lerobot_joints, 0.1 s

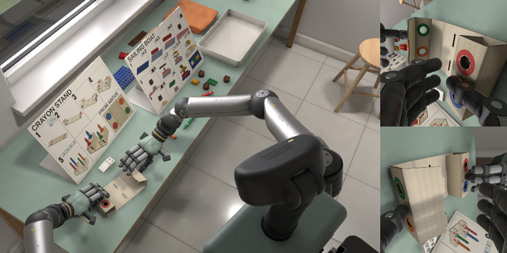R joints 70 34 -93 71 -36 32 44, 616 -33 88, 2 82 -57, 1 57 82, 87, tips 0 -54 145, 23 51 147, 0 50 147, -23 50 146. L joints 68 41 -93 67 -34 40 40, 622 119 71, 6 -84 -53, -4 53 -85, 6, tips 0 12 145, 23 -11 147, 0 -11 147, -23 -11 147. Torso joints 716. Base. Camera -32 379 1336, 41 -45 -79, -71 -71 3
{"right_j1.pos": 70.3, "right_j2.pos": 34.0, "right_j3.pos": -92.7, "right_j4.pos": 71.2, "right_j5.pos": -35.9, "right_j6.pos": 32.2, "right_j7.pos": 44.1, "right_grip.pos": 69, "right_thumb_x.pos": 0.0, "right_thumb_y.pos": -53.8, "right_thumb_z.pos": 144.7, "right_index_x.pos": 23.0, "right_index_y.pos": 50.8, "right_index_z.pos": 146.7, "right_middle_x.pos": 0.0, "right_middle_y.pos": 50.5, "right_middle_z.pos": 146.5, "right_ring_x.pos": -23.0, "right_ring_y.pos": 50.4, "right_ring_z.pos": 146.4, "left_j1.pos": 67.8, "left_j2.pos": 41.0, "left_j3.pos": -93.2, "left_j4.pos": 67.5, "left_j5.pos": -33.7, "left_j6.pos": 40.3, "left_j7.pos": 39.8, "left_grip.pos": 5, "left_thumb_x.pos": 0.0, "left_thumb_y.pos": 12.2, "left_thumb_z.pos": 144.6, "left_index_x.pos": 23.0, "left_index_y.pos": -11.4, "left_index_z.pos": 147.0, "left_middle_x.pos": 0.0, "left_middle_y.pos": -11.4, "left_middle_z.pos": 146.8, "left_ring_x.pos": -23.0, "left_ring_y.pos": -11.2, "left_ring_z.pos": 146.7, "t1.pos": 716.3, "forward.pos": 0.0, "left.pos": 0.0, "turn_left.pos": 0.0}

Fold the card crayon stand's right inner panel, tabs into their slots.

{"right_j1.pos": 70.8, "right_j2.pos": 32.7, "right_j3.pos": -91.8, "right_j4.pos": 71.9, "right_j5.pos": -36.4, "right_j6.pos": 30.8, "right_j7.pos": 45.6, "right_grip.pos": 68, "right_thumb_x.pos": 0.0, "right_thumb_y.pos": -53.2, "right_thumb_z.pos": 145.1, "right_index_x.pos": 23.0, "right_index_y.pos": 50.9, "right_index_z.pos": 146.7, "right_middle_x.pos": 0.0, "right_middle_y.pos": 50.8, "right_middle_z.pos": 146.5, "right_ring_x.pos": -23.0, "right_ring_y.pos": 50.7, "right_ring_z.pos": 146.4, "left_j1.pos": 66.7, "left_j2.pos": 40.2, "left_j3.pos": -93.4, "left_j4.pos": 65.8, "left_j5.pos": -33.1, "left_j6.pos": 41.4, "left_j7.pos": 39.2, "left_grip.pos": 24, "left_thumb_x.pos": 0.0, "left_thumb_y.pos": 37.2, "left_thumb_z.pos": 148.6, "left_index_x.pos": 23.0, "left_index_y.pos": -11.6, "left_index_z.pos": 146.7, "left_middle_x.pos": 0.0, "left_middle_y.pos": -11.7, "left_middle_z.pos": 146.8, "left_ring_x.pos": -23.0, "left_ring_y.pos": -11.7, "left_ring_z.pos": 146.7, "t1.pos": 715.5, "forward.pos": 0.1, "left.pos": 0.1, "turn_left.pos": 0.0}
